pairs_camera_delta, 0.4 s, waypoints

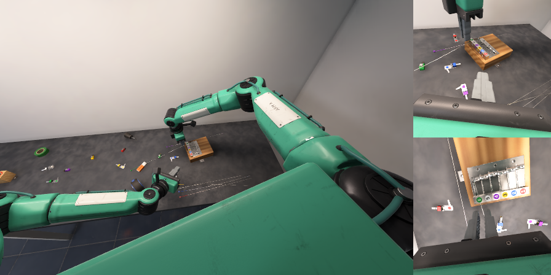R -145 29 829, 8 60 80, 34 73 -59, 10. L -147 159 685, 31 -36 88, 93 28 -22, 0. Base. Head -22 51. Camera 750, 0 -62 -78

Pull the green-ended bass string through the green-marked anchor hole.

R: position x=+31 y=-15 z=+0 rotation rx=-8.0 ry=-18.2 rz=+12.6 | L: position x=+1 y=+0 z=+0 rotation rx=+0.0 ry=+0.0 rz=+0.0 | base forward=+0 left=+0 turn_left=+0.0
